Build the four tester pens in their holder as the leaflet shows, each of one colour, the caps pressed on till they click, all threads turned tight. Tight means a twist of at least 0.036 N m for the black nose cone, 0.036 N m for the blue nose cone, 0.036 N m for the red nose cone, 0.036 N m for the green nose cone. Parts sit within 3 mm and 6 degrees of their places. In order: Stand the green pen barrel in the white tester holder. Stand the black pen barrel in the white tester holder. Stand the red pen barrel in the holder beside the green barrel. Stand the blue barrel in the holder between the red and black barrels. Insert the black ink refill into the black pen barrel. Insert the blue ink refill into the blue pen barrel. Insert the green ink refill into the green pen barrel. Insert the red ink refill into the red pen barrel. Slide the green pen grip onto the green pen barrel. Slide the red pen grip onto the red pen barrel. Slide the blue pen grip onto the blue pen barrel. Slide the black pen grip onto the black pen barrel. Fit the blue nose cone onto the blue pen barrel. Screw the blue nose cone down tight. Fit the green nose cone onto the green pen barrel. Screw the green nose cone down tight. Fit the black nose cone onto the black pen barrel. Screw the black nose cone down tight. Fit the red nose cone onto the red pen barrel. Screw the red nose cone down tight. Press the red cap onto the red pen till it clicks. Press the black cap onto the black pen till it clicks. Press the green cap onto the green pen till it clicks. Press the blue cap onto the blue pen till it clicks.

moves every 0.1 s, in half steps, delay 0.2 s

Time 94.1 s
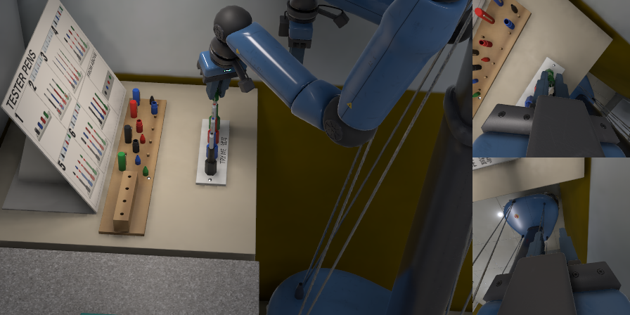C541 R542733602499600500504500600030e620690589 L498742586487594531593501538014e558695508

L502506499
hold
L500500500
hold
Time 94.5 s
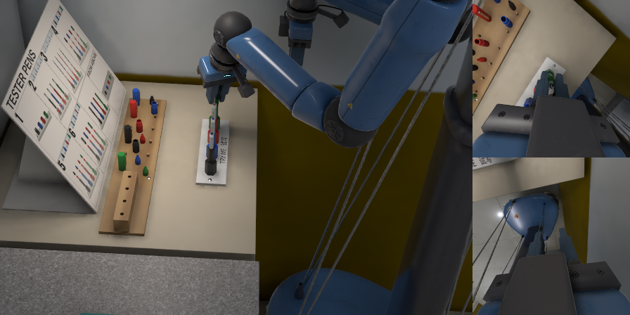C541 R542733602499600500504500600030e620690589 L498743586487594531593501538014e558695508

hold
L500500500500500500510
hold
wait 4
L500490500
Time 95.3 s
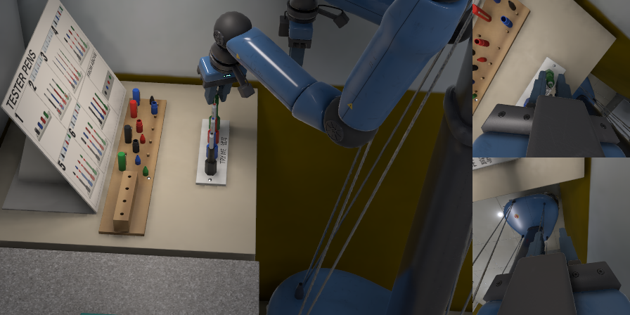C541 R542733602499600500504500600030e620690589 L498743586487594531593501538024e558695508

L500472500
L500456500
L500448500
L495446498500496500500
